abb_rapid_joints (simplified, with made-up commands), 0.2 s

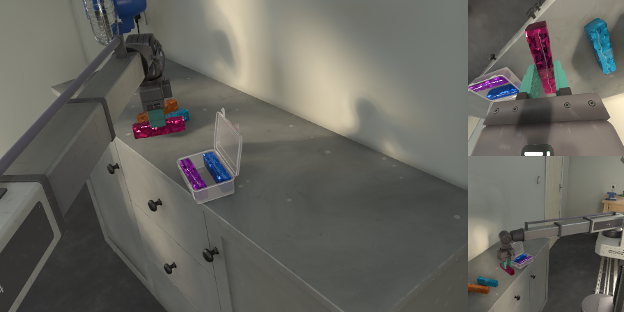R joints -46 216 216 0 -90 -107, 632 597 95, 0 1 -100, 46 89 1, 27. Torso joints 608. Base. Camera 170 -412 644, 47 70 -53, 79 -61 -10
MoveAbsJ [-45.7,216.3,216.3,0.1,-89.7,-107.0], v10, fine, tool0;
g_MoveTo 26.8;
Set_torso [607.8];
Set_base [0.0,0.0,0.0];

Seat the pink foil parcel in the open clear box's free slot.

MoveAbsJ [-44.6,208.3,208.3,0.1,-89.9,-99.1], v200, fine, tool0;
g_MoveTo 25.8;
Set_base [0.0,-0.2,0.0];
